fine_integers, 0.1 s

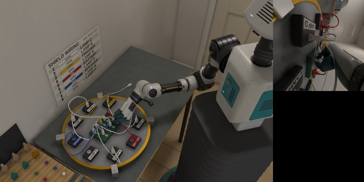R 469 -267 77, 79 -20 -59, 26 97 2, 0, tips 11 38 123, 16 59 126, 7 45 62, -10 43 56, -22 41 51. Base. Camera 554 551 1142, -16 -67 -72, -97 24 0
46898,-26730,7681,3013,21787,-1215,0,1100,3812,12295,1556,5859,12630,679,4493,6241,-1000,4326,5554,-2168,4150,5074,0,0,0

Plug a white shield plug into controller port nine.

46851,-26758,7513,3000,21932,-1321,33,1553,3956,12196,1657,5306,12279,629,4444,6897,-999,4276,5961,-2071,4000,5580,3,-7,1
